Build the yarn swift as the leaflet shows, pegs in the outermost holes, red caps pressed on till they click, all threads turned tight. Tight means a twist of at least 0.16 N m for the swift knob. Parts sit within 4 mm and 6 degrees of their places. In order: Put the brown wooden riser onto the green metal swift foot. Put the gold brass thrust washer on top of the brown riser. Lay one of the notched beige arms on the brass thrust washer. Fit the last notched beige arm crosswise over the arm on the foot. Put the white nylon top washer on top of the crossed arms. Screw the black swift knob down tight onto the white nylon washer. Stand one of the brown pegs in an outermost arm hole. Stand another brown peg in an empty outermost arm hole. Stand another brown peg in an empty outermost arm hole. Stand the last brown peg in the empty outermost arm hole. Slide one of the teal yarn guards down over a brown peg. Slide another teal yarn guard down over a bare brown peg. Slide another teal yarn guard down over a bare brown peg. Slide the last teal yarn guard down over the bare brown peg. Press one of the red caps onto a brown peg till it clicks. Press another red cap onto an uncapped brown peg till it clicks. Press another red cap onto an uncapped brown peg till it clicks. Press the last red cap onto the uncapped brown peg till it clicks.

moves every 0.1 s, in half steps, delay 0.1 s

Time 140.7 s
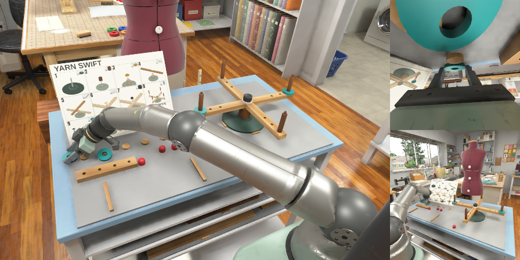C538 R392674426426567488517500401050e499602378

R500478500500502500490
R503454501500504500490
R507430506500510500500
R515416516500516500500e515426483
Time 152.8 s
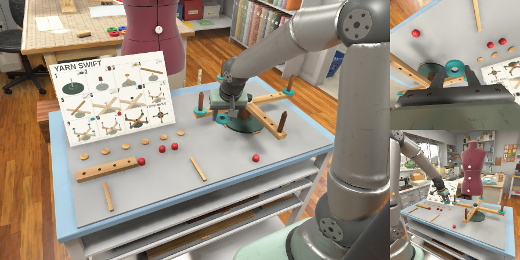C538 R531635440496594535400499491047e567528356

R618460512493502498500
R621462513495502498500
R622466510496504500500
R620474511494504500500
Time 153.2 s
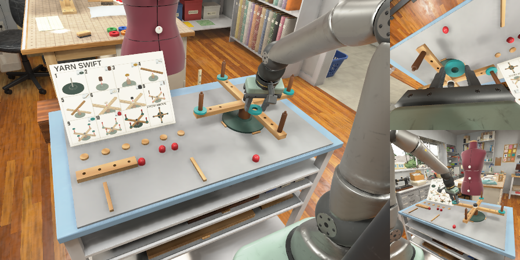C538 R558626442497595531400499494047e577525349

R617482512495502498500
R590502510495502498500
R558522505
R527520504497502499500
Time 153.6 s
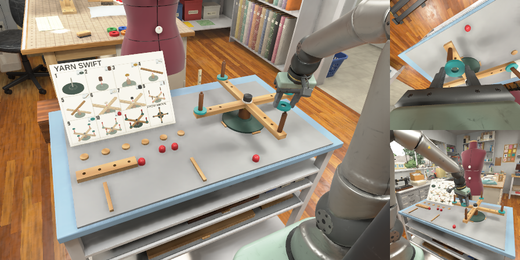C538 R580625444498596527400499496047e580525348

R509508501
hold
hold
R499510498
R499522498502500499500
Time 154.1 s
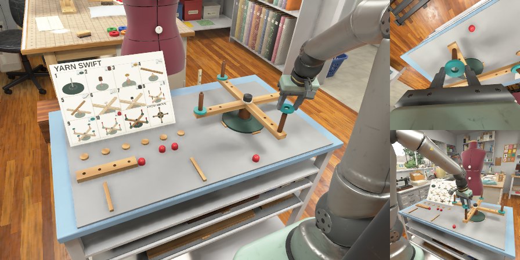C538 R583627445499597526400500496047e580525351

R500526500
R498526501
R500536500
R500546500
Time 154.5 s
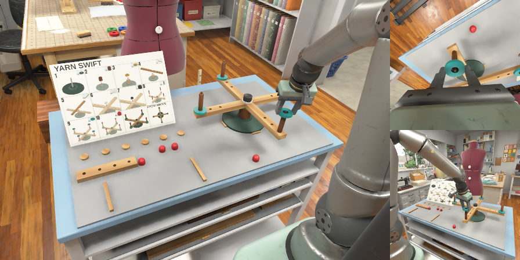C538 R583632444499596527400500496047e580526353

R500550500
R500550500
R500548500
R500544500
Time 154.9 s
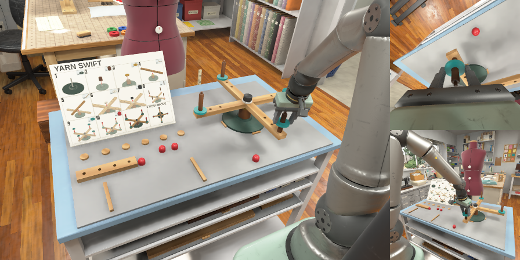C538 R583643444499596527400500496047e579528360

R502532499
R500518500
R500508500
hold
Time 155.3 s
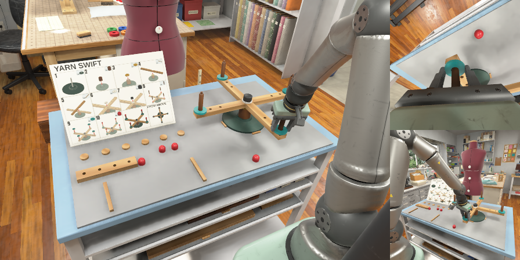C538 R583650444499596527400500496047e578529365

hold
hold
R500500500500500500521
hold
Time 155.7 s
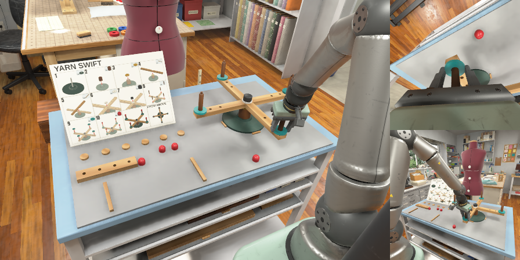C538 R583650444499596527400500496047e578529365

hold
hold
R500486500
R500464500500504500500
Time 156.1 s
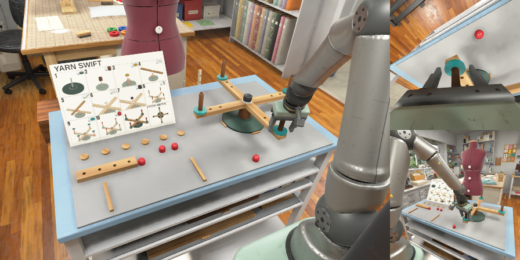C538 R583649444499596527400500496068e578529364

R500446500500508500500
R500436500502512499500
R494422496504520499500
R483402489504528499500
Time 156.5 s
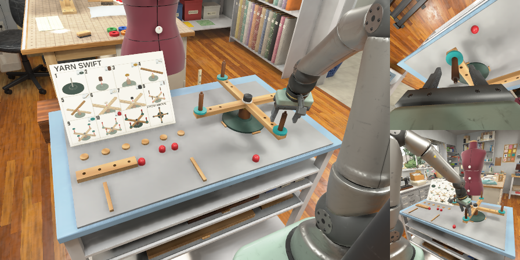C538 R583637444501596528400500504068e578527357

R469408480504530499500
R454434471504528499500
R446470467504524499478
R446502467502522499500
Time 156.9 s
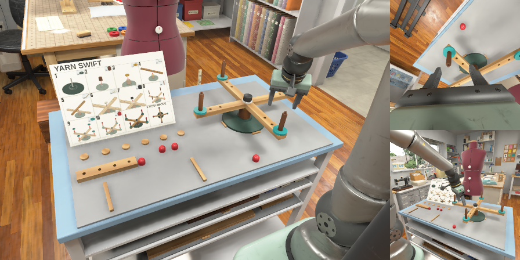C538 R575620439509595530403501525068e581524342

R452540471502524499500
R461580477504530499500
R471606481504532499500
R482616488504532499500
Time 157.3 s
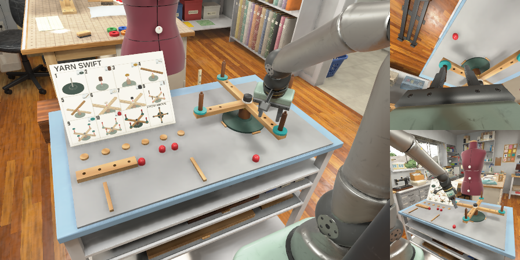C538 R565632433516594530410501545046e578524343

R491616493506530498500
R499614496504528499500
R501600497504524500500
R502576499504518500500
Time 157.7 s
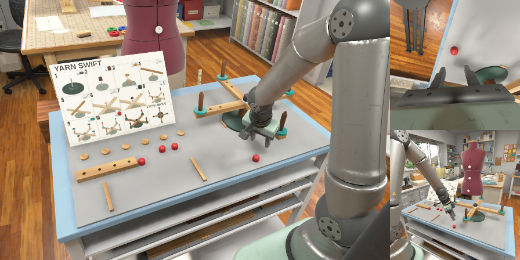C538 R563658432524593528422501563046e566529361

R499544498502510499500
R500516500500504500500
hold
hold
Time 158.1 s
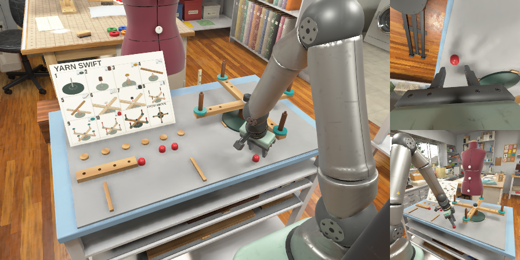C538 R563666432526593527427500568046e557534369

R500500500
R500510500
R500530500
R498538501
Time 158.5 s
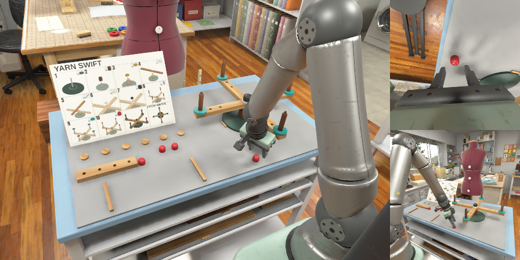C538 R563669432526593527427500568046e555536371

R500532500
R500522500501500502500
R500516500
R500510500500500500460
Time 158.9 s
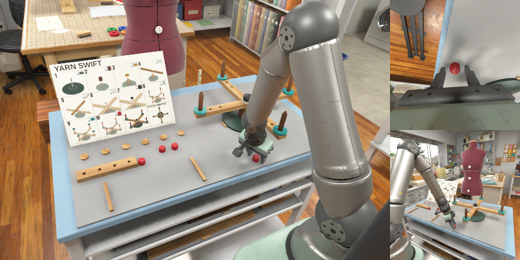C538 R563674432525593527427500568046e551539374

R500506500500500500460
R500502500500500500460
R500500500500500500490
R501488502500498500490
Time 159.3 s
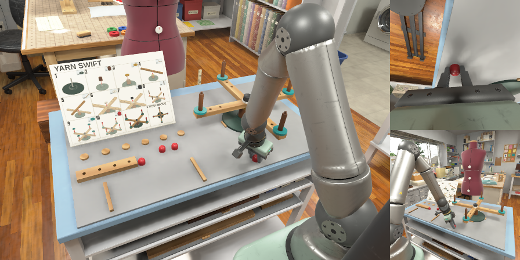C538 R563675432525593527427500568024e549540375

R501468502500498500490
R500448500500494500500
R500432500500490500500
R503414503500486500500
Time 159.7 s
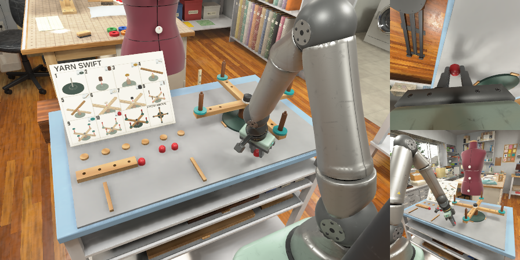C538 R563664432524593529424500565024e559533368

R507396506500482500500
R513388510500480500500
R524388516500478500500
R532402522499480498500
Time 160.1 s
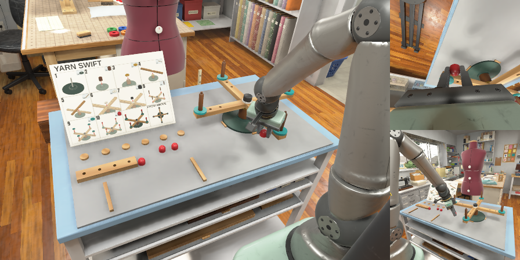C538 R566643434520593532416499554024e571527355

R538424526499482498500
R544448530500484500500
R552464533500486500500
R551478532500488500500
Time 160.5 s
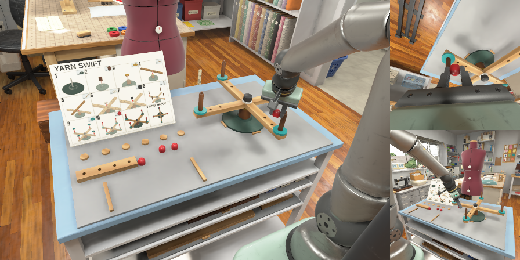C538 R575628439515593534409500542024e579525345

R543494528500488500500
R530504521502490499500
R513504510
hold
